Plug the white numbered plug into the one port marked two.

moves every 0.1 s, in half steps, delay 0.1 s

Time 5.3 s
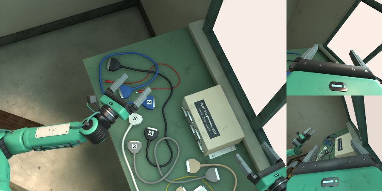C568 R597837340450519584585531543110e599868215 L509835395565495576566454440110e387872351

L498638460477496557500e513478523
L488620461480498555500e512480522
L481604463483500549500e512482519
L477586467486500541500e508486514
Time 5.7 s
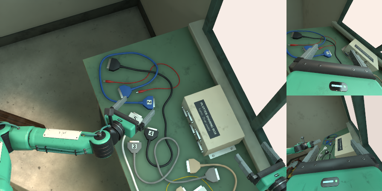C568 R597836340450519584585531543110e599868215 L510866386556535575583478449110e389868356

L474566472491500534500e508488512
L477550478492502527500e505490509
L483532485494502520500e504494507
L490516493497500511500e504496504
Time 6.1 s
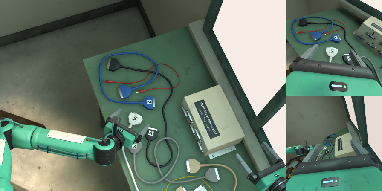C568 R597837340450519584585531543110e599868215 L506883380544554572586497449110e391865358

hold
hold
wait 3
L496496498
hold
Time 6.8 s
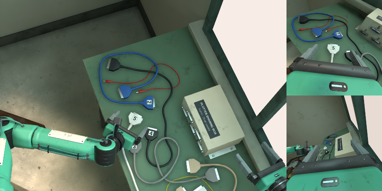C568 R597837340450519584585531543110e599868215 L505885380542557571586500449110e391865359

hold
L504506510500500500460
L509518521500500500460
L512524524500500500460
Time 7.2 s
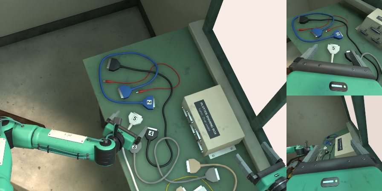C568 R597836340450519584585531543110e599868215 L505885380542557571586500449107e391865359

L512528522501500499477
L509528516
L504524510
L500518506
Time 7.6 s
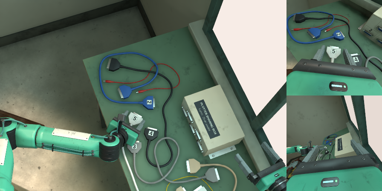C568 R597837340450519584585531543110e599868215 L508892385542556571586500449062e393866358

L498516504
hold
hold
L499498499500500500477
